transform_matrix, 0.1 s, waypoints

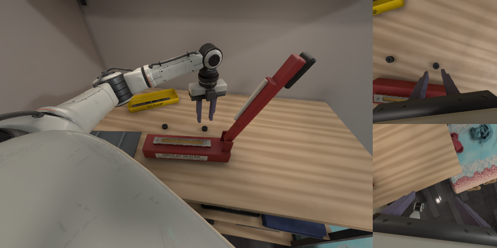R 518 -301 245, 0 0 -100, 0 -100 0, 128. L 530 281 88, 1 -3 -100, 80 -60 3, 41. Base. Head 40 46. Camera 132 52 517, 53 45 -72, 64 -77 0
right matrix: 1.000 0.000 0.001 0.518 0.000 -1.000 0.000 -0.301 0.001 0.000 -1.000 0.245; gripper: 0.128
left matrix: 0.601 0.799 0.012 0.530 0.799 -0.601 -0.032 0.281 -0.018 0.029 -0.999 0.088; gripper: 0.041
base: 0.000 0.000 0.000
head: 0.699 0.800

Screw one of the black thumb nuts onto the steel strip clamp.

right matrix: 1.000 0.000 0.000 0.518 0.000 -1.000 0.000 -0.300 0.000 0.000 -1.000 0.246
left matrix: 0.521 0.853 0.027 0.539 0.854 -0.520 -0.029 0.281 -0.011 0.038 -0.999 0.047
base: 0.000 0.000 0.001
head: 0.695 0.799
